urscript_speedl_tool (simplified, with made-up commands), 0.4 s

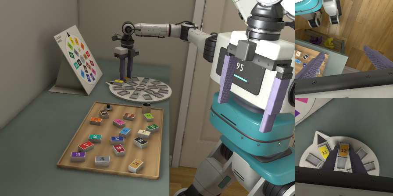R -72 519 1381, 0 100 0, 69 0 73, 37. L 237 266 554, 0 100 0, 41 0 -91, 128. Base. Camera 551, 3 41 91, 100 -8 0

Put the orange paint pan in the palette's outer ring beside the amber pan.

right: speedl(in_tool([-0.049, -0.075, -0.086, 0.00, 0.00, -0.09]), a=5)
right: rq_move(181)
left: speedl(in_tool([0.000, 0.000, 0.000, 0.00, 0.00, 0.00]), a=5)
left: rq_move(0)
set_base([0.000, 0.000, 0.000])
